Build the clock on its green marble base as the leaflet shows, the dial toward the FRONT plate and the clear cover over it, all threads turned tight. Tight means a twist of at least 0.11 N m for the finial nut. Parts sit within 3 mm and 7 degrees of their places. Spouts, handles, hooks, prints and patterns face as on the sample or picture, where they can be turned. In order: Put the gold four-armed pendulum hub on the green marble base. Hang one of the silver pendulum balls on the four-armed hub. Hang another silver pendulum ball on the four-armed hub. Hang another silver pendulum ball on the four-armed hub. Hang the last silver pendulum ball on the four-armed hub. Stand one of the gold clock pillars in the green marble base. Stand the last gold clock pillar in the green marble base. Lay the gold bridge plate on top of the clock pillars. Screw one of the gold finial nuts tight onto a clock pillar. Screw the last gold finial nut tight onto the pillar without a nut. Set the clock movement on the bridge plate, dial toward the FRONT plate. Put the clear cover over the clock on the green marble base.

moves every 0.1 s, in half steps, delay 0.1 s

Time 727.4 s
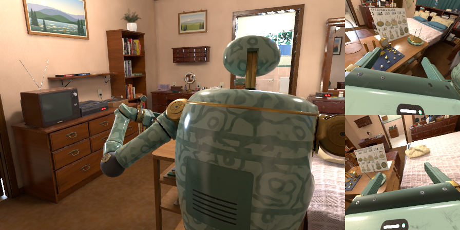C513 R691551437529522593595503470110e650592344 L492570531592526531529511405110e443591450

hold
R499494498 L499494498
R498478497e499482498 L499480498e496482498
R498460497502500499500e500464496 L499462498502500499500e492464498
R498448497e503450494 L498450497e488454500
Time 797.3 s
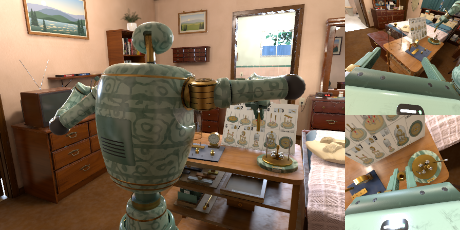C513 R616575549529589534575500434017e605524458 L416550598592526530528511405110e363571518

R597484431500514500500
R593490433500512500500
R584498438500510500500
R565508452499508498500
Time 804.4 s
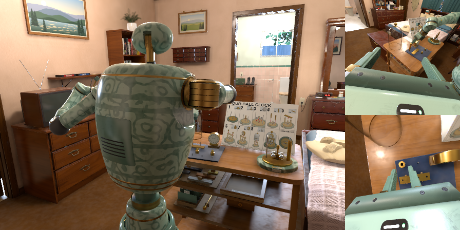C513 R525601602515589542594500466030e562539524 L416551598592526530528511405110e363571518

hold
hold
R501506502
R503514505
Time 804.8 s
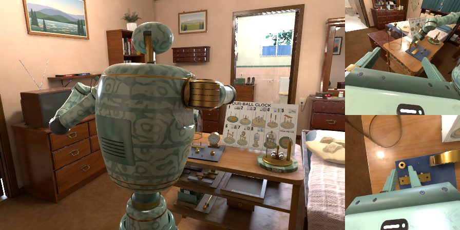C513 R525601603515589542594500466030e562539524 L416550598592526530528511405110e363571518

R507526512
R508536518
R507542519500498500500
R506542518
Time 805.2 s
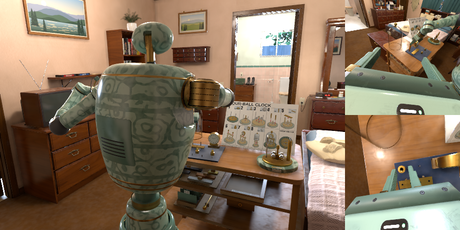C513 R526608605515589542594500466030e560543524 L416550598592526530528511405110e363571518

R505532513
R503518510
R502508503
hold
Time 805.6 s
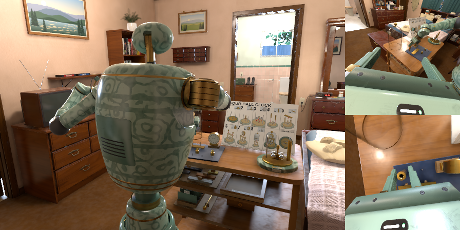C513 R527613608515589542594500467030e556547525 L416550598592526530528511405110e363571518

hold
R500498500
R500498500500500500470
hold
hold
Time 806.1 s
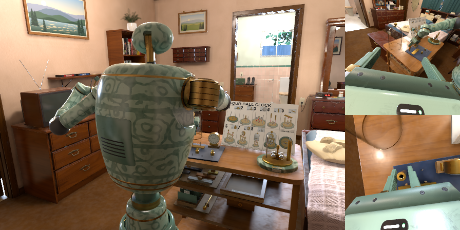C513 R527614608515589542594500467017e556547525 L416550598592526530528511405110e363571518

hold
R500498500
R500486500
R502470499
R504446495
R512426488
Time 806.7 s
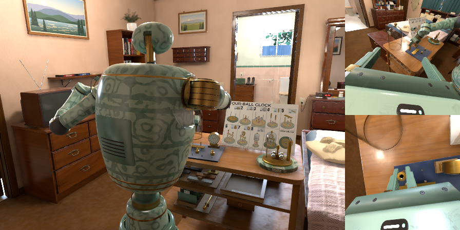C513 R527611608515589542594500467017e557546525 L416550598592526530528511405110e363571518

R538418473
R560424455
R579440442
R585454436
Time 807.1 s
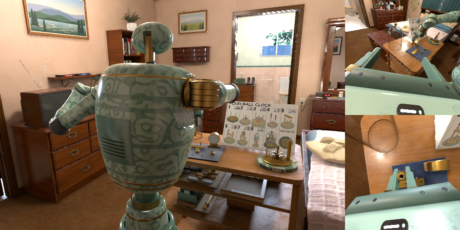C513 R534596603515589543594500467017e568536521 L416551598592526530528511405110e363571518

R589462434
R590468433
R594472431
R595476432
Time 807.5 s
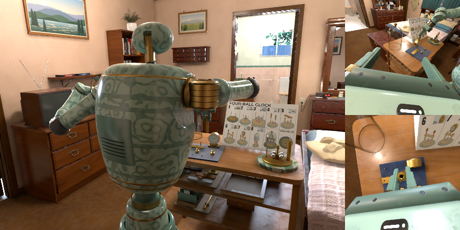C513 R552587590515589543594500467017e585530507 L416550598592526530528511405110e363571518

R594476431
R594476431
R594476431
R594478431
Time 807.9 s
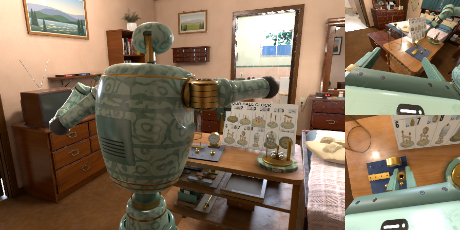C513 R571582576515589543594500467017e598527489 L416550598592526530528511405110e363571518

R594478431
R592476432
R592476432
R592476432
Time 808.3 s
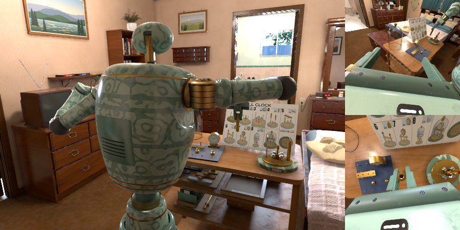C513 R590578561515589543594500467017e604526469 L416550598592526530528511405110e363571518

R592476432
R590478433
R584486438
R572498448
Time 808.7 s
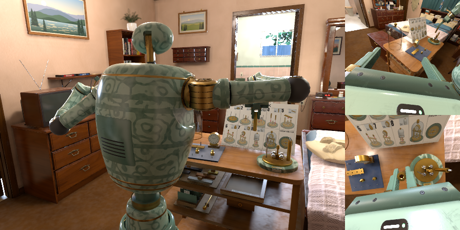C513 R609573547515589542594500467017e605525451 L416550598592526530528511405110e363571518

R549510464
R526516480e498500480
R509512492
hold
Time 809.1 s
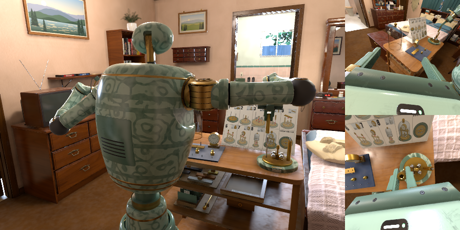C513 R620575539515589542594500467017e605526443 L416550598592526530528511405110e363571518

hold
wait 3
R497500499
hold
hold
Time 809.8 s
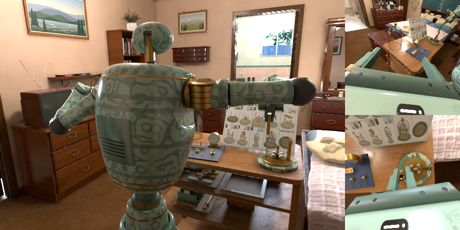C513 R620575539515589542594500467017e605526443 L416550598592526530528511405110e363571518

R500498500
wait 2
R500500500
R500502500
R500506500
R500510500
